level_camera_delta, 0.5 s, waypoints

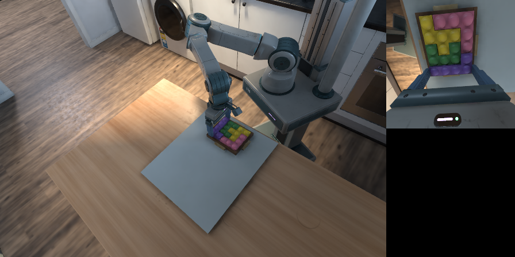R 22 738 564, 0 100 0, -66 0 -75, 102. Base. Camera 783, -9 80 60, 99 12 0

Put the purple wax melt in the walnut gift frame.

R499505500500500500490 B500500500
